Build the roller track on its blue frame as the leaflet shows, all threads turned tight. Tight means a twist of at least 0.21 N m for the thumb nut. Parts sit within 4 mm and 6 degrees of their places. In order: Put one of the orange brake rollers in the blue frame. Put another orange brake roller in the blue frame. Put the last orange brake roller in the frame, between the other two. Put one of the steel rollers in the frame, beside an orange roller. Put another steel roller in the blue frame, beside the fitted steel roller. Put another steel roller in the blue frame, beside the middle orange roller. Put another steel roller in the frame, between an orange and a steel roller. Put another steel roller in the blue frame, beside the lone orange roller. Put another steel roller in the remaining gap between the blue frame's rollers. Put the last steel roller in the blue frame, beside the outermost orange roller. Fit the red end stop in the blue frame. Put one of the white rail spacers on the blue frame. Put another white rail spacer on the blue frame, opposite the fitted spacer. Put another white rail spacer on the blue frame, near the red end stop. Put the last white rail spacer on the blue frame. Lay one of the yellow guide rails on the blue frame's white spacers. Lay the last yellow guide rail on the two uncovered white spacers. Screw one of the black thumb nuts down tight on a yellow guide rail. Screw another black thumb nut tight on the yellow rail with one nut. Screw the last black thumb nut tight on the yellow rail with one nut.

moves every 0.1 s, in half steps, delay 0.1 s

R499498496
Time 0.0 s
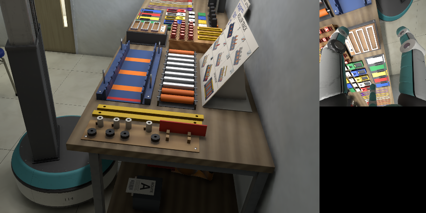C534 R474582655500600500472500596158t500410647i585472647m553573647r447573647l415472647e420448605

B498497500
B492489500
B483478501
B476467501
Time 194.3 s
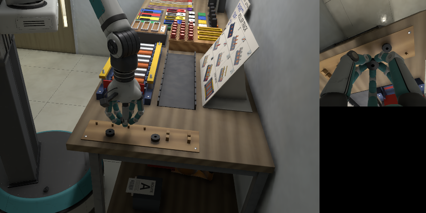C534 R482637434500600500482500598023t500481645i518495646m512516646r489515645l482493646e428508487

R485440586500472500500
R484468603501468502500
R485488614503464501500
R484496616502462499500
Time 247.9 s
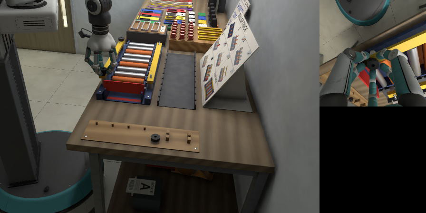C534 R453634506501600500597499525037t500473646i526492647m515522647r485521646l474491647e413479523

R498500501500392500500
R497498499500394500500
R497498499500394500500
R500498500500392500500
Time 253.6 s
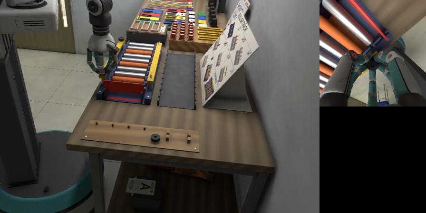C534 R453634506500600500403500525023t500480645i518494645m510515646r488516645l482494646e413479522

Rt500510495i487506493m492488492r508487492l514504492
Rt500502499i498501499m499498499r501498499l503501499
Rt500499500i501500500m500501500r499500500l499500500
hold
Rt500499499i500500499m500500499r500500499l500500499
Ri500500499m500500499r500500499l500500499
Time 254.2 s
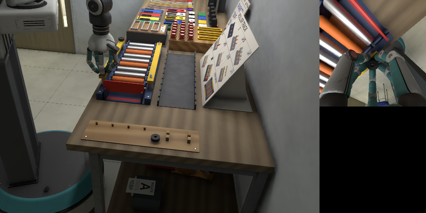C534 R453634506500600500403500525028t500478646i520493646m512517646r486517646l479493646e413479523

Rt500497499i503499499m502502499r499502499l497499499
Rt500497500r498503500
Rt500498500r499502500l498499500
Rt500499501i502499501m502503501r499502501l498499501
R499498498500484500500t500499501i502500501l498499501
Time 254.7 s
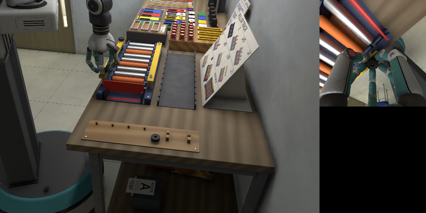C534 R453634506500600500403500525033t500475645i523492645m513519645r485520645l477492645e413479523

R499498498500444500500t500499501m502502501
R498500501499408498500i502500501r500501501
R498500501499394498500
R498498501500392500500t500499500r500501500
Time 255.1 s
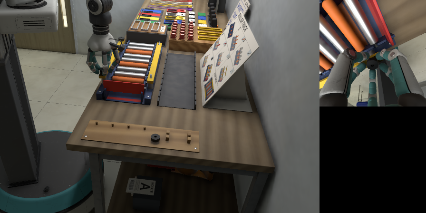C534 R453634506500600500401500488036t500474646i524492646m515521646r485521646l476492646e413479523

R500498500500392500500
R500498500500392500500
R497500499500392500500
R497500499500392500500l499500500
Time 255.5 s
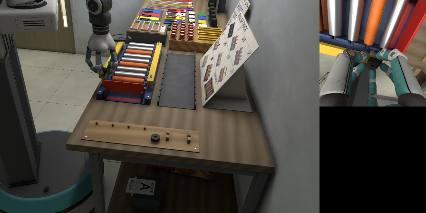C534 R453634506500600500439500421037t500473646i525492647m515521646r485521646l475492646e413479523

R497498499500394500500
R500498500500394500500
R500498500500392500500
R500500500499392498500
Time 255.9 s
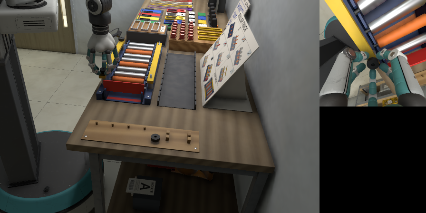C534 R453634506500600500513500401037t500473646i525492647m515521646r485522646l475492646e413479523

R498498501499392498500
R497498499500392500500
R497498499500392500500
R500500500500392500500
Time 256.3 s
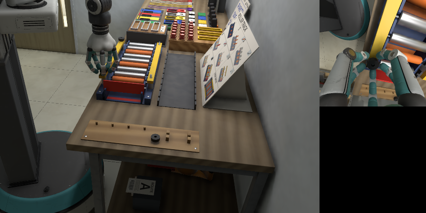C534 R453633506501600500580500440037t500473646i525492647m515521646r485522646l475492646e412479523

R500500500498392501500
R498500501498392501500
R498498501500392500500
R498498501500392500500
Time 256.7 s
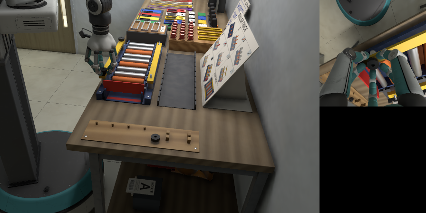C534 R453634506500600500597500525037t500473646i525492647m515521646r485522646l475492646e413479523

R499498498500392500500
R499500498500392500500
R500500500500394500500
R498498501499394498500
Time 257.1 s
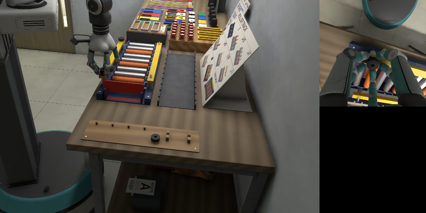C534 R453634506500600500550500587037t500473646i525492647m515521646r485522646l475492646e413479523

R498498501499392498500
R497498499500392500500
R499500498500392500500
R500500500500392500500
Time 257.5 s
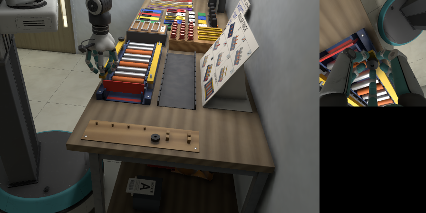C534 R453634506500600500473500596037t500473646i525492647m515521646r485522646l475492646e413479523

R500498500500392500500
R498498501499408498500
R497498499499450498500
hold
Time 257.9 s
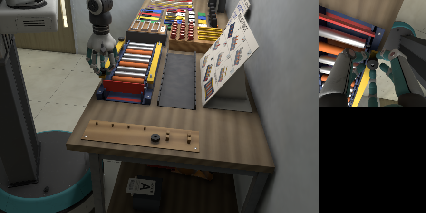C534 R453634506500600500420500560037t500473646i525492647m515521646r485522646l475492646e413479523

R500500500500498500500
R500500500
hold
Rt500502500i497501499m499498500r501498500l502501500
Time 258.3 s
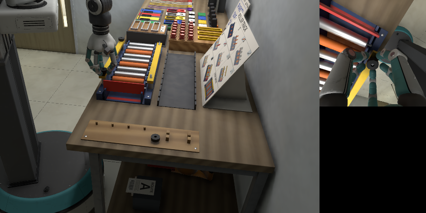C534 R453634506500600500416500554037t500473646i525492647m515521646r485522646l475492646e413479523

Rt500504500i495501499m498497500r502496500l504501500
Rt500504500i495501500
Rt500504500i496501500m497497500r503496500l504501500
Rt500504500i496501500m497497500r503497500l504501500
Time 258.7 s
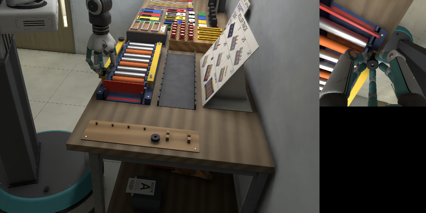C534 R453634506500600500416500555029t500477646i521493646m513518646r487518646l478493646e413479523

Rt500501500i499501500m499499500r501499500l501501500
Rt500505497i491503495m495493495r506493495l509503495
Rt500510494i484505491m491487491r510487491l516505491
R498498501500516500500t500510494i484505491r510487491l516505491
R498498501500558500500t500511494i482505490m490487491r510486490l517506490
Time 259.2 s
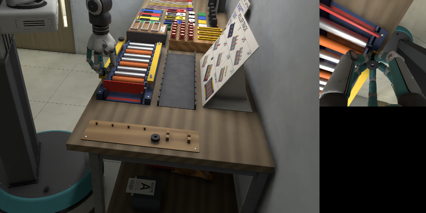C534 R453634506500600500417500556023t500480645i519494646m512516645r488516646l480493646e413479523

R498498501500592500500t500512494i481506489m489486490r511485489l518506489
R497496499500606500500t500513493i480507487m487485488r511483488l520506488
R497496499500608500500t500515492i477508485m485483486r513481486l523507486
R497496499500608500500t500517490i475508483m484481484r515479483l525508483
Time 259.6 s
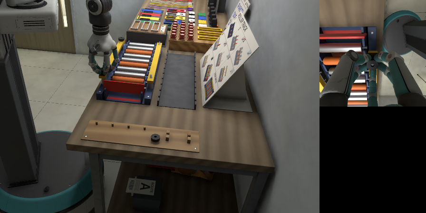C534 R453634506500600500459500591023t500481645i518494645m512515645r489516645l480494645e413479523

R497496499502608499500i474508482m484479483r516478482l526508482
R498496501502608499500
R498496501500608500500i474507482m484480483
R497496499500608500500
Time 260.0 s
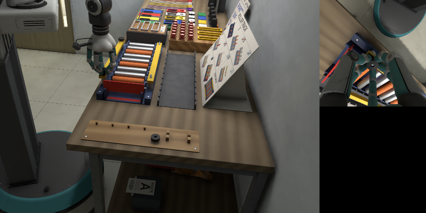C534 R453634506501600500536499593022t500481645i518495645m512515645r489516645l481493645e413479523

R497496499500608500500
R497496499502608499500
R497496499502608499500
R497496499500608500500
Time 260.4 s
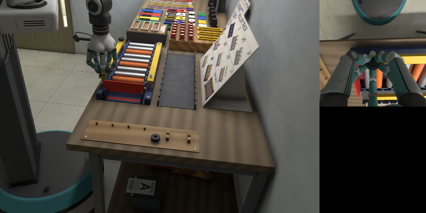C534 R453634506501600500592499539022t500481645i518495645m512515645r489516645l481493645e413479523

R497496499500608500500m482481483
R497496499502608499500
R497496499502608499500
R497496499500608500500
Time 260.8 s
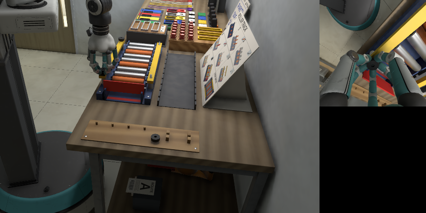C534 R453634506501600500592499462022t500481645i518495645m512515645r489516645l481493645e413479523

R497494499500608500500
R497494499500608500500
R497496499500608500500
R497494499500608500500
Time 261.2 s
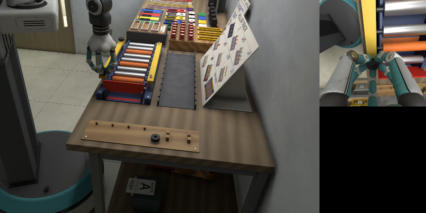C534 R453634506501600500538500407022t500481645i518495645m511515645r489515645l481493645e413479523

R497494499502608499500
R497494499502608499500
R497494499500608500500
R497494499500606500500i473506482l525510483
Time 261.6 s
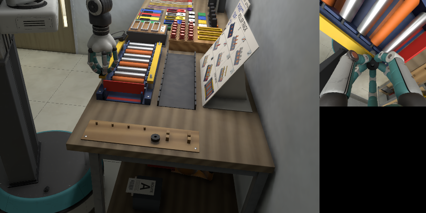C534 R453634506500600500460501408022t500481645i518494645m511515645r489515645l481493645e413479522

R498494501500606500500
R498494501500608500500
R497494499500608500500
R498494501500608500500
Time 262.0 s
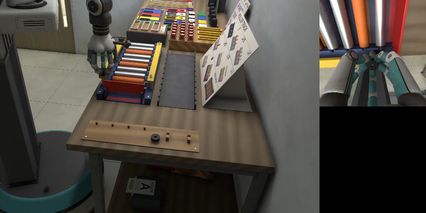C534 R453634506500600500404500473022t500481645i518494645m511515645r489515645l481494645e413479523

R498494501500592500500m482482484r515478483l526508483
R498494501500552500500
Rt500516490i475506483m482483485r514479484l524507484
Rt500512493i480505487m486488489r511484488l519506488
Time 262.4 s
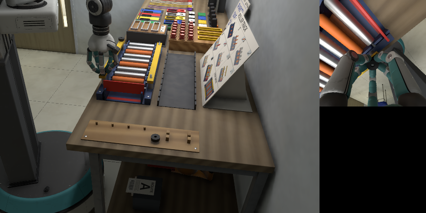C534 R453634506500600500403500525022t500481645i518494645m511515645r489515645l481493645e413479523

Rt500514492i477505485m484485487r513482486l522508486
Rt500509496i485503492m490491493r508488493l514505493
Rt500502499i497501499m498498499r502498499l503501499
Rt500499500i501500500m501500500r500501500l500499500
Rl500500499
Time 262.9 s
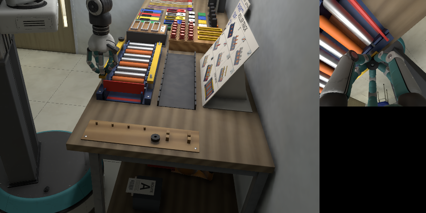C534 R453634506500600500403500525024t500480645i519494646m511516645r488516646l480493646e413479523

Rt500500499i500500499m500500499r500500499l500500499
Rt500499499i500500499m500501499r499500499l499500499
Rt500497499i502499499m501502499r498502499l497499499
Rm501503500l497499500
Rt500499500m501502500l498500500
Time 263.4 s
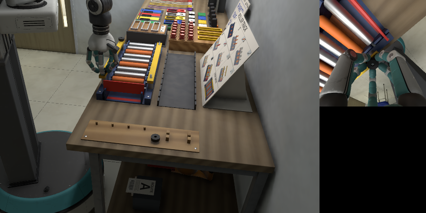C534 R453634506500600500403500525028t500478645i521494646m513518645r487517645l478492645e413479523

Rt500499501i503499501m501502501r499502501l499500501
R497500499500484500500t500498501i503499501m501502501r499502501l499500501
R497500499500442500500t500497501i503499501m501502501r499503501l498500501
R498498501500408500500t500498501m501502501r499502501
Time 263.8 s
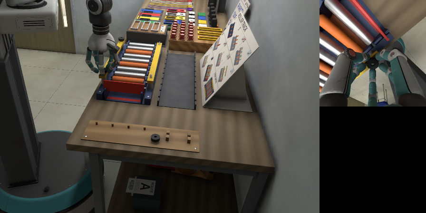C534 R453634506500600500401500515034t500475645i524493646m515520646r485520646l476492646e413479523

R500498500500394500500t500498501
R500498500500392500500
R499500498500392500500m501501500
R497500499499394498500
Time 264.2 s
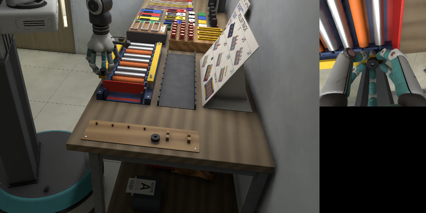C534 R453634506500600500413500450037t500473646i525492646m515522646r485522646l475492646e413479523

R498498501499396498500
R498498501500398500500
R500498500500396500500
R499500498500396500500
